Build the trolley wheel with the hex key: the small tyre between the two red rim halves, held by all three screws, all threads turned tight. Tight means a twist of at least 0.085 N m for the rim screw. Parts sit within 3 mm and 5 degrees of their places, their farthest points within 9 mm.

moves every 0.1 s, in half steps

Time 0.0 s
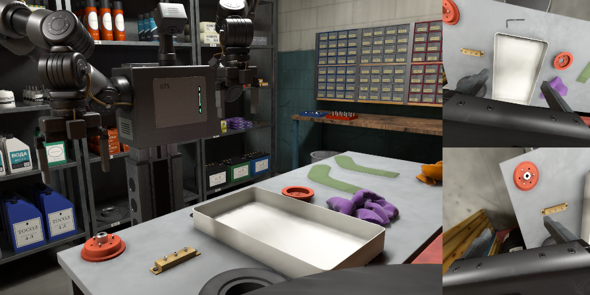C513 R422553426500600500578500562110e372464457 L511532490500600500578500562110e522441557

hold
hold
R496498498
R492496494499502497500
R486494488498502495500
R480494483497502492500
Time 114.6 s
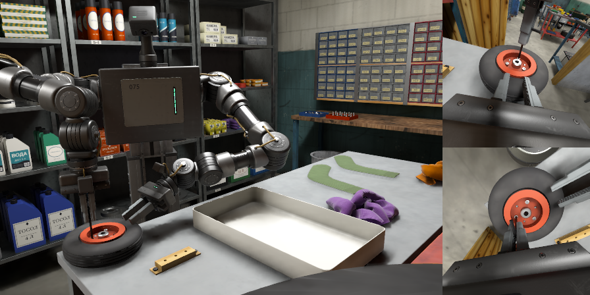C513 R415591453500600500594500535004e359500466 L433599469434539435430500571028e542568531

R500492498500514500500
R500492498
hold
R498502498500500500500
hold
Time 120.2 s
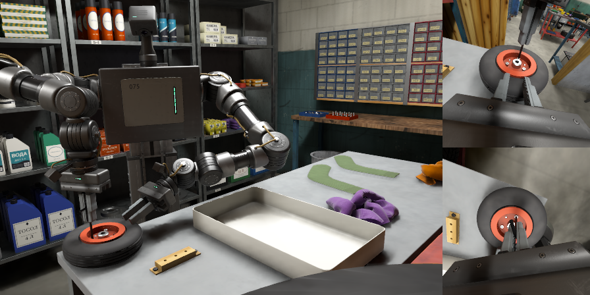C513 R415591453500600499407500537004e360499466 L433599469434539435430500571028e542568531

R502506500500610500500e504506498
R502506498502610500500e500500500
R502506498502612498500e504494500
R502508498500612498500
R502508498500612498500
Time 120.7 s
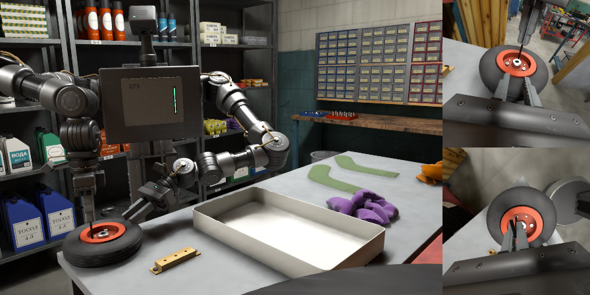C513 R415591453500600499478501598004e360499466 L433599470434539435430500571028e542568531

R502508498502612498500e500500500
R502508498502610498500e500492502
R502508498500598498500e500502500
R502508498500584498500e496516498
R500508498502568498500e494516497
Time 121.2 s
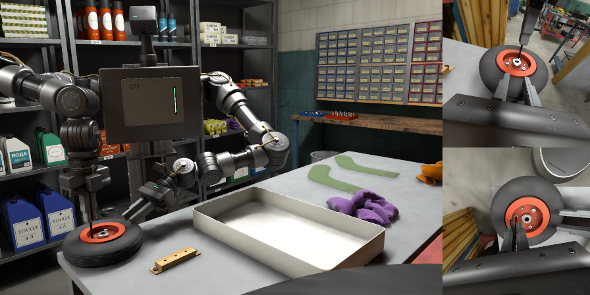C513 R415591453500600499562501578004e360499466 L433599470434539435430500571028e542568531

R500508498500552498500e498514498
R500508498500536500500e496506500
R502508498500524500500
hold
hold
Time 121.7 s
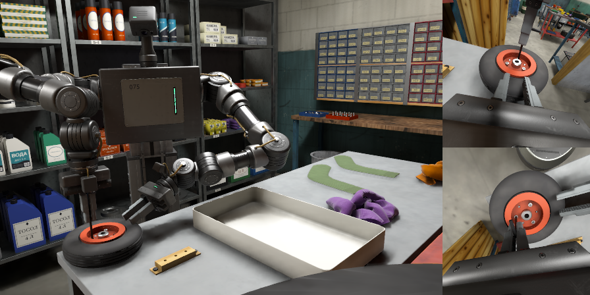C513 R415591453500600499582501557004e360500466 L433599470434539435430500571028e542568531

R500508498
hold
hold
R502508498500510500500
R502508498500518500500e500496500
R502508498500520500500e504492500
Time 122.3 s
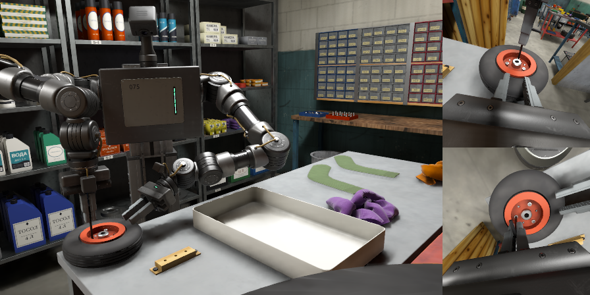C513 R415591453500600499585500552004e360500466 L433599470434539435430500571028e542568531

R500508498500516500500e506492501
Re502496500
hold
hold
hold
hold
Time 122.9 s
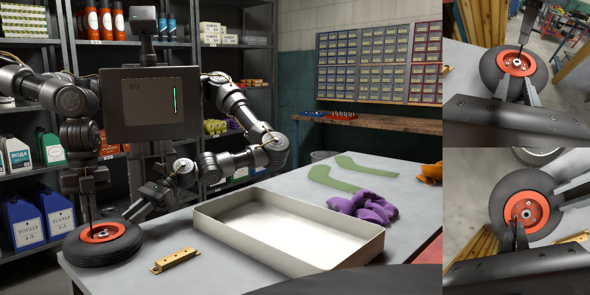C513 R415591453500600499589500546004e360498466 L433599470434539435430500571028e542568531

R500508498500522500500
R500508498500540500500
R500508498500546500500
R500508498500538500500
R500508498500522500500
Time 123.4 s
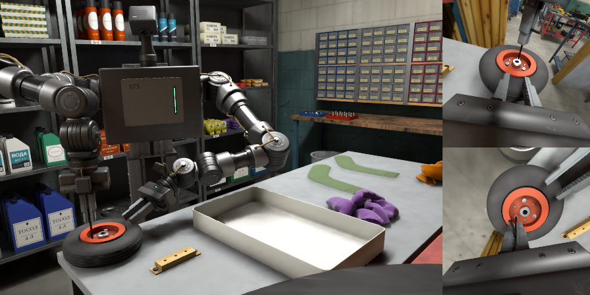C513 R415591453500600499598500520004e360500466 L433599470434539435430500571028e542568531

hold
R500508498500504500500
hold
hold
R500504498500492500500
R500500498500484500500
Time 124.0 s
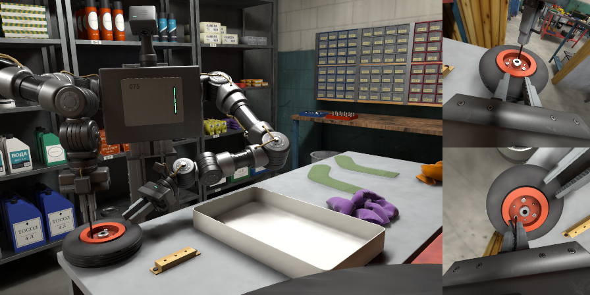C513 R415591453500600499598500521004e359500466 L433599470434539435430500571028e542568531

R500494498500484500500
R500486498500488500500e506484503
R504480502500480500500e504476504
R505482509500468500500
R510488521500462500500
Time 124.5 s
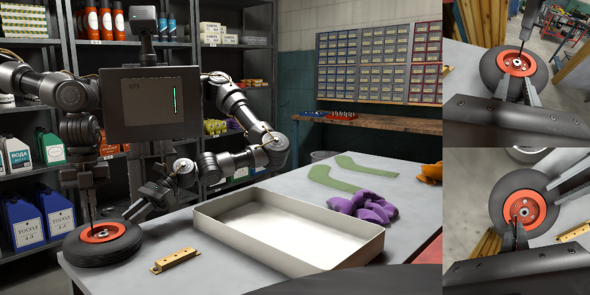C513 R415587454500600499593500538004e360496466 L433599470434539435430500571028e542568531

R513494530500460500500
R515498530500460500500
R512500523502460500500
R507500513502454500500
R504500504500442500500e508488503
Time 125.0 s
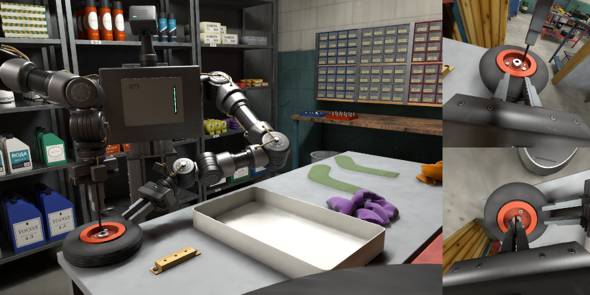C513 R418586460500600500573500568004e362495467 L433599470434539435430500571028e542568531

R500502500500420500500
R500502500500398502500
R502502502500386502500e508484503
R502500502500382500500
R502500502500382500500
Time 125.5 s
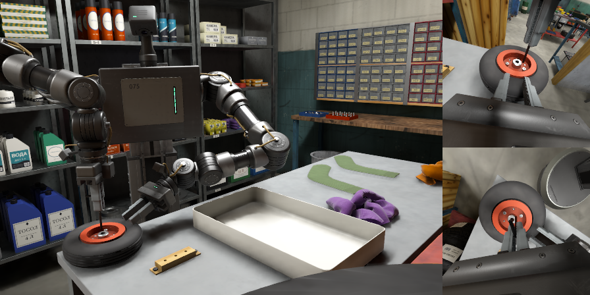C513 R418587461500600500494500600004e363491467 L433599469434539435430500571028e542568531

R500502502500384500500e506484505
R500502500500382500500
R502500500500382500500
R502500502500382500500e510484505
R502500502500382500500
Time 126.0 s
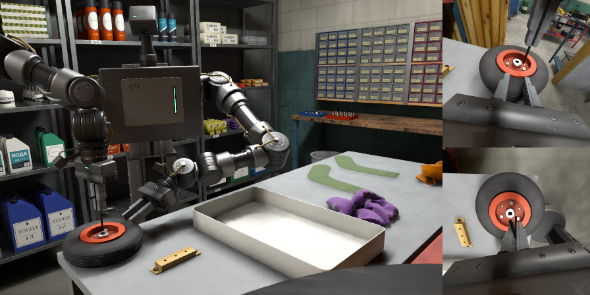C513 R419587461500600500411500546004e365488468 L433599470434539435430500571028e542568531

R500500500500384500500
R500502500500382500500e510484505
R500502502500382500500
R502502502500382500500e500502500
R502502502500384500500
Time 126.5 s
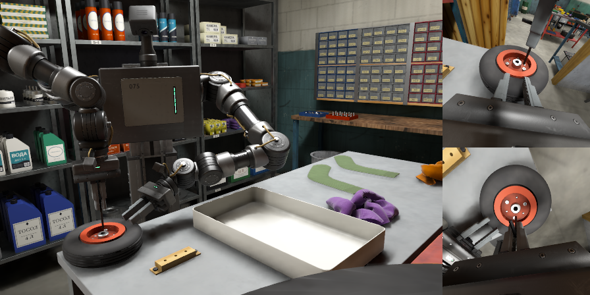C513 R419587462500600500415500448004e367485469 L433599470434539435430500571028e542568531

R502502500500382500500
R502500500500382500500e502498500
R502502502500382500500e498506498
R500504502500382500500
R500504502500382500500
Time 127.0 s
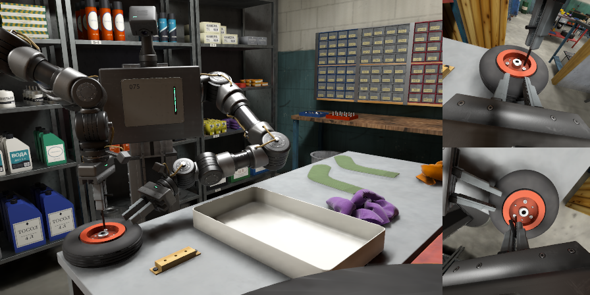C513 R419587463500600500501500400004e367485469 L433599470434539435430500571028e542568531

R502502502500382500500e502498500
R502502502500386500500e498506498
R500502500500398500500
R500504500500416500500
R500502500500444500500
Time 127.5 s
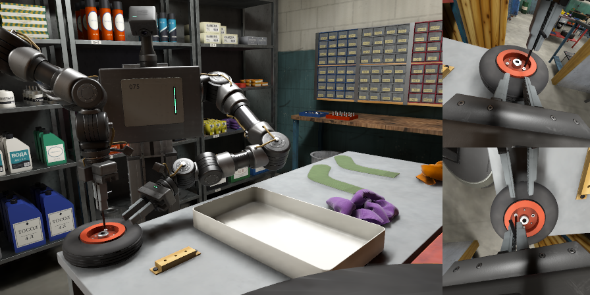C513 R419588463500600500581500441004e367485469 L433599469434539435430500571028e542568531

R502502498500470500500
R500500498500488500500
hold
hold
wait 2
R500504498
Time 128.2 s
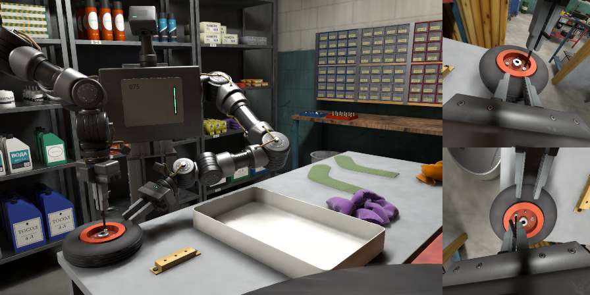C513 R419588464500600500588500452004e367485469 L433599470434539435430500571028e542568531

R500506500500498500500
R500510500
R500510500
R498510500
R498508500
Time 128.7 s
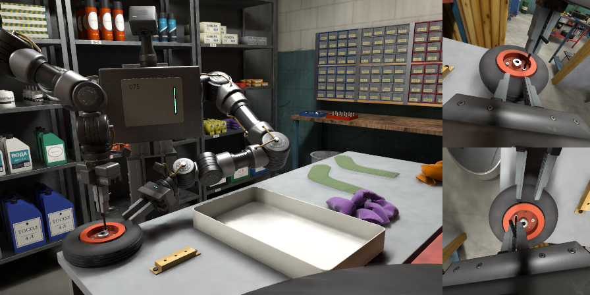C513 R419589464501600500588499453004e368486469 L433599470434539435430500571028e542568531

hold
hold
hold
R498502498500522502500
R498502498502550502500
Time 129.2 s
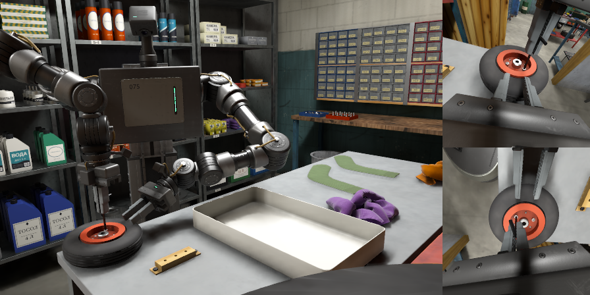C513 R419590464501600499583499445004e367487469 L433599470434539435430500571028e542568531

R498502498502580500500
R498502500500602500500
R498502500500614500500e498508498
R498502500502614500500
R498502500502616502500
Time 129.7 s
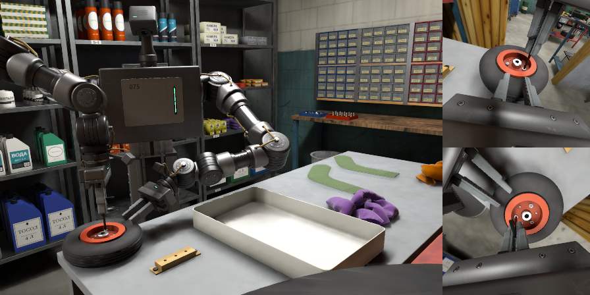C513 R419590464501600500507500400004e366489468 L433599470434539435430500571028e542568531

R500502500502616502500
R500502500500614500500
R500502500500614500500
R500502500500618500500e498514496
R500502500502616500500
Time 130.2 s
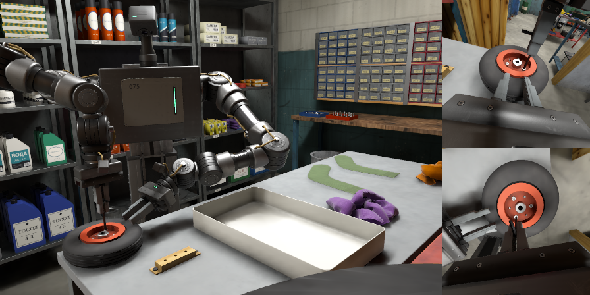C513 R419590464500600499419500441004e364494467 L433599469434539435430500571028e542568531

R500502500502616500500e498510498
R500502500502616500500
R500502500500614500500
R500502500500616500500
R500502500502616500500e498510498
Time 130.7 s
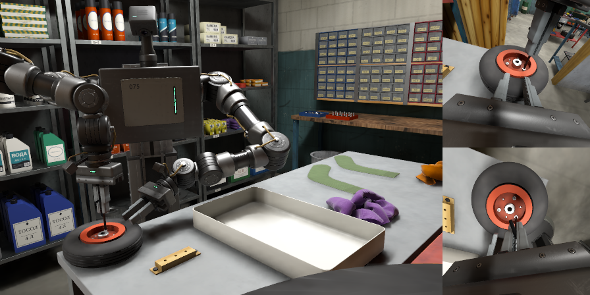C513 R420590464500600499407500538004e364497466 L433599470434539435430500571028e542568531

R500502498502616498500e500502500
R502502500502616500500e506492501
R502502500500616500500e506494501
R502502498500614500500
R500502498502614498500
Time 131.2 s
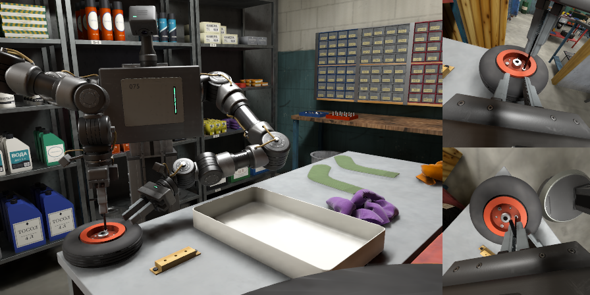C513 R420590464500600499483501599004e364497466 L433599470434539435430500571028e542568531

R500502498502616498500e498502500
R500502498502616498500e504490502
R500502498500614500500
R500502498500612500500e500504500
R500502498500594500500
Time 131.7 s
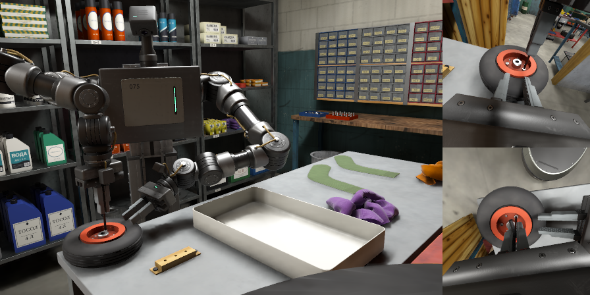C513 R420590464500600499573501568004e364497466 L433599470434539435430500571028e542568531

R500500498502570498500
R500496498500538498500
R500492498500514500500
hold
hold
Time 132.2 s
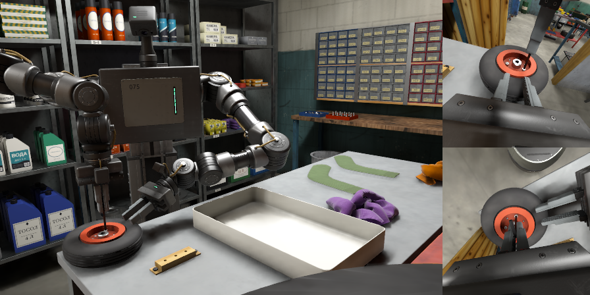C513 R420589464500600499587500549004e363498466 L433599470434539435430500571028e542568531

R500500498
hold
hold
R500500500500478500500
R500498500500452500500
R500498500500420500500e502486502
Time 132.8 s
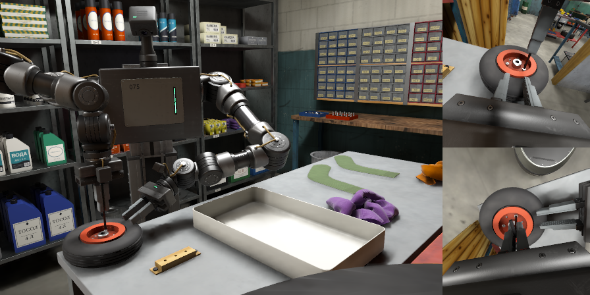C513 R420589464500600499575500566004e363497466 L433599469434539435430500571028e542568531

R500500498500398500500
R500502500500388500500
R500502500500386500500e506484505
R500500500500384502500
R500500498500384502500
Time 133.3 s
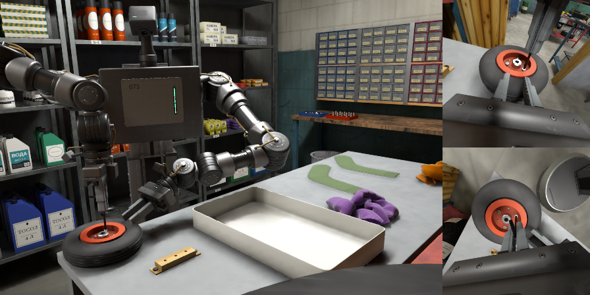C513 R420589464500600499485501599004e364493467 L433599470434539435430500571028e542568531

R500500500500382500500
R500500500500386500500e504484504
R498500500500384500500
R500500498500384500500
R498502498500384500500
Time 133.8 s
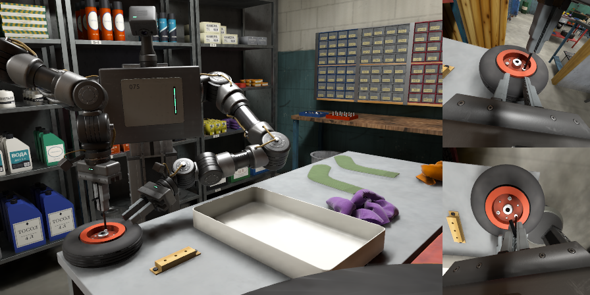C513 R420588464500600500408500539004e365490468 L433599470434539435430500571028e542568531

R498502498500384500500e508484505
R498500498500384500500
R500500498500384500500
R500500498500384500500
R500500498500384500500e510482505
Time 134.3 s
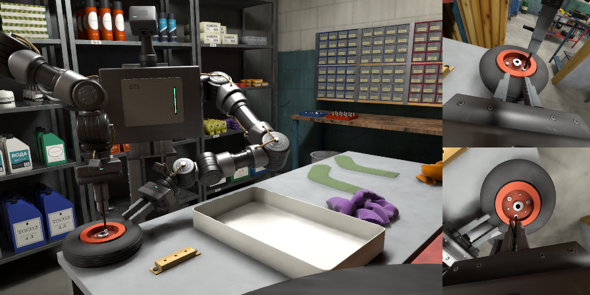C513 R419588464500600500418500443004e367487468 L433599470434539435430500571028e542568531

R500500498500384500500
R498502498500384500500e504494502
R498502498500384500500e496508498
R498500498500384500500
R500500498500384500500
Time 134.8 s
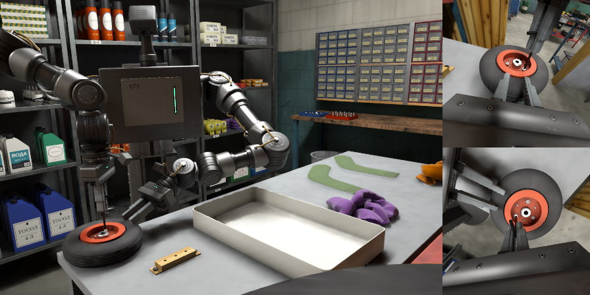C513 R419589464500600500505500400004e367486469 L433599469434539435430500571028e542568531

R502502498500384500500e502498500
R502500498500384500500e498508498
R500500496500388500500
R498502498500406500500
R500504498500430500500
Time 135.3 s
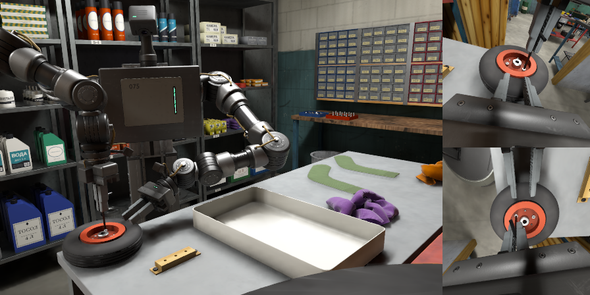C513 R419589464500600500583500444004e368486469 L433599469434539435430500571028e542568531

R502508500500462500500
R500512498500486500500
hold
hold
hold
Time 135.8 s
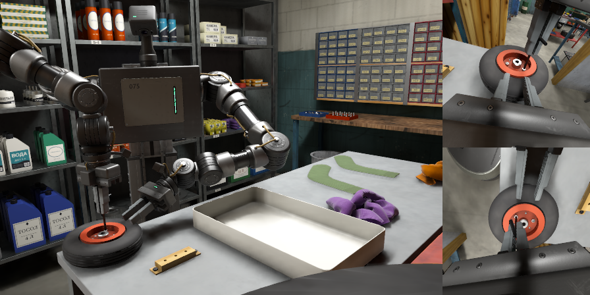C513 R419590464501600500588499453004e368486469 L433599470434539435430500571028e542568531

hold
R500502500500522502500
R500502500500550500500
R500502500500580500500e498506498
R498502498502600498500
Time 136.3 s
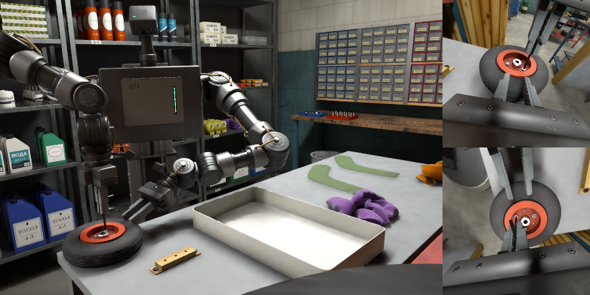C513 R419590464500600499563499422004e368487468 L433599470434539435430500571028e542568531

R498502500502612500500
R498502500502616500500
R500502500500616500500e496510498
R500502500500616500500
R500502500500616500500
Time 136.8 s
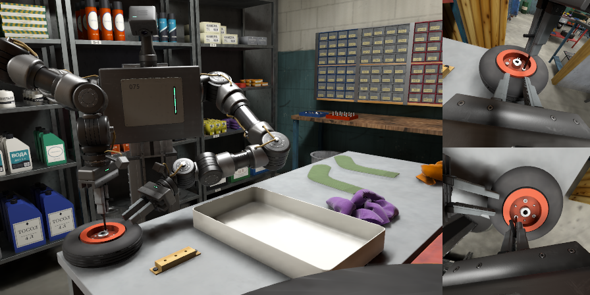C513 R419590464500600499467499405004e366490467 L433599470434539435430500571028e542568531

R500502500502616500500
R500502500502614500500
R500502500502616500500e496510498
R500502500500616500500
R500502500500614500500
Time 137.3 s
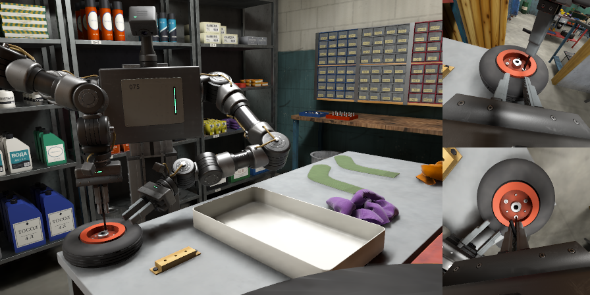C513 R420590464500600499403500477004e365494467 L433599470434539435430500571028e542568531

R500502500500614500500
R500502500502618498500e496512498
R500502500502616498500
R500502500502616500500
R502502500502616500500e502508498
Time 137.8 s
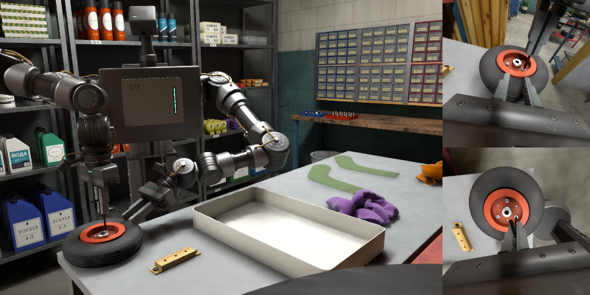C513 R420590464500600499430501571004e363498466 L433599469434539435430500571028e542568531

R502502498502616500500e506492501
R500502498502616500500
R500502498500616500500e500502500
R500502498500616498500
R500502498500616498500e502492502
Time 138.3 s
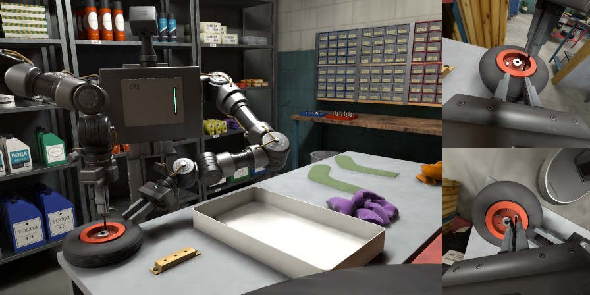C513 R420590464500600499524501597004e364498466 L433599470434539435430500571028e542568531

R500502498502614498500
R500502498502614500500e502498500
R500502498500594500500
R500500498500568500500
R500496498500538500500
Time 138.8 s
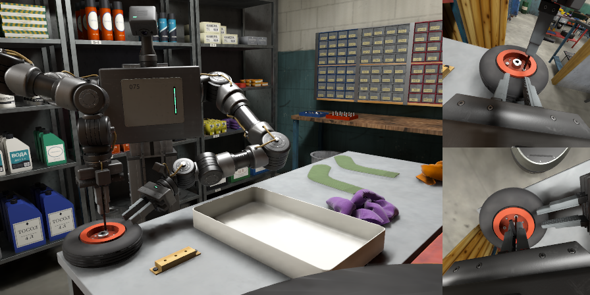C513 R420590464500600499586500551004e364498466 L433599470434539435430500571028e542568531

R500492498
hold
hold
hold
hold
R500498498500478500500
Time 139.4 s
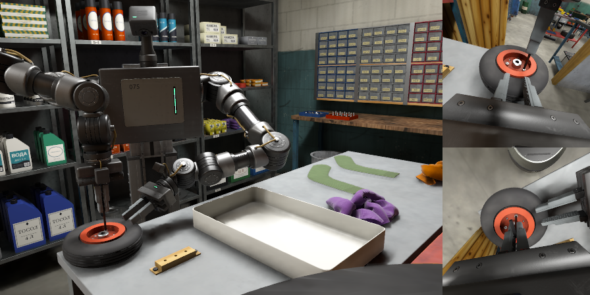C513 R420589464500600499587500549004e364497466 L433599469434539435430500571028e542568531

R500498500500452500500
R500498500500420500500e502486502
R500500500500400500500
R500500500500388500500
R500502500500384500500e506486505
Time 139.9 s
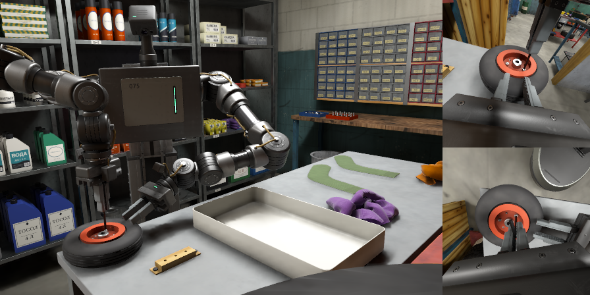C513 R420589464500600499535501594004e364495466 L433599470434539435430500571028e542568531

R500500498500384500500
R500500498500386502500
R500500500500384502500e508486503
R500502500500384500500
R500500500500384500500e506484505
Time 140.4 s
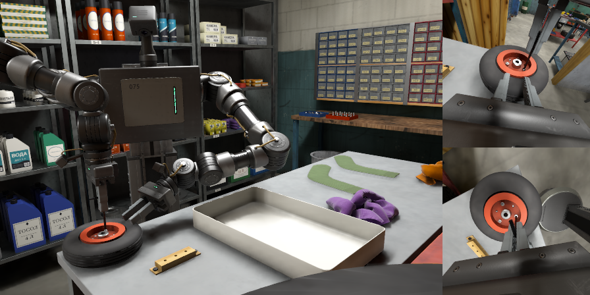C513 R420589464500600499439500579004e365491467 L433599469434539435430500571028e542568531

R498502500500386500500
R498500498500384500500
R498500498500384500500e506484505
R498500498500384500500
R500500498500384500500
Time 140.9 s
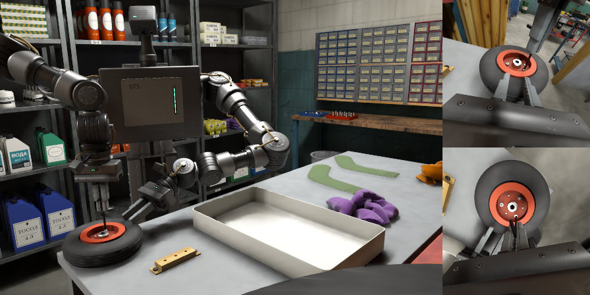C513 R419589464500600500401500490004e366488468 L433599469434539435430500571028e542568531

R500502498500384500500e510484505
R500502498500384500500
R500500498500386500500e502496502
R498500498500386500500e496510498
R498500498500384500500
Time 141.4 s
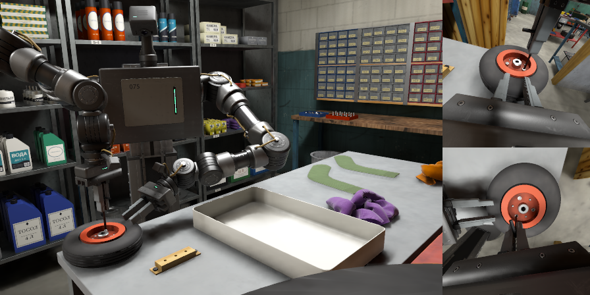C513 R419589464500600500457500410004e367486469 L433599470434539435430500571028e542568531

R500502498500386500500
R500502498500384500500
R500500498500384500500e498504500
R500500498500386500500
R500502496500388500500
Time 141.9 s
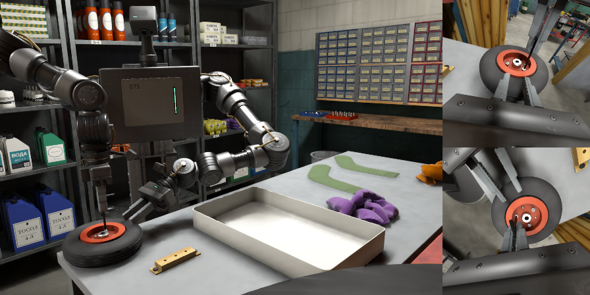C513 R419589464500600500553500415004e367486469 L433599470434539435430500571028e542568531

R500502498500406500500
R502502498500432500500
R502506498500464500500
R500512498500486500500
hold
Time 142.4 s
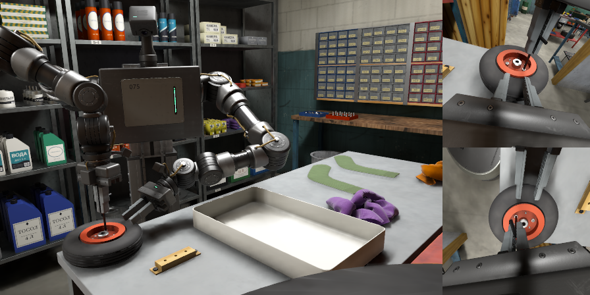C513 R420590464500600500588500453004e369485469 L433599470434539435430500571028e542568531

hold
hold
R500502500500522500500
R500502500500548500500
R498502500500580500500e498506498
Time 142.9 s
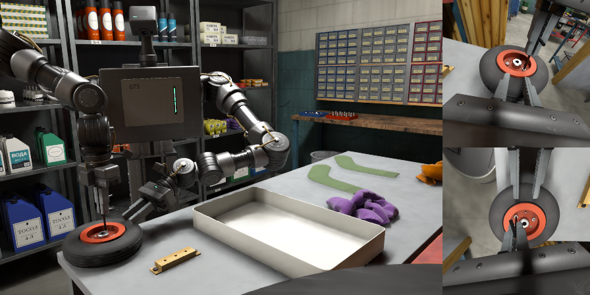C513 R419590464500600499580499440004e368486469 L433599470434539435430500571028e542568531

R498502498502602500500
R498502500502614500500
R498502500502616500500
R498502500500614500500e494514495
R498502500500616500500
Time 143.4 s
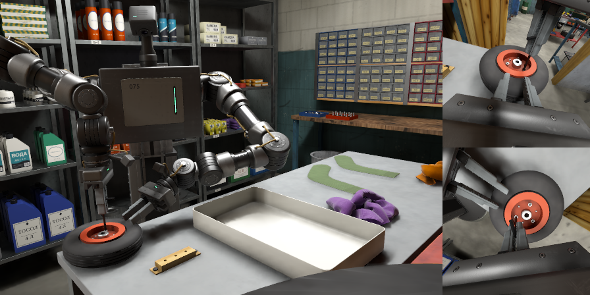C513 R419590464500600500498500400004e366490468 L433599469434539435430500571028e542568531

R498502500500616500500
R498502500502616500500e496512498
R498502500502616500500
R500502500502616500500
R500502500500616502500
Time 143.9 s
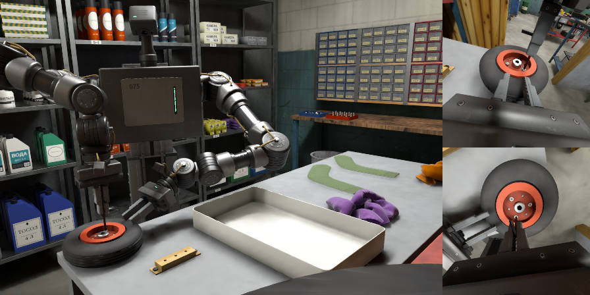C513 R419590464501600499414500450004e364493467 L433599470434539435430500571028e542568531

R500502500502616500500e500510498
R500502500502616500500
R500502500502616500500
R502502500502616500500
R500502500502616500500
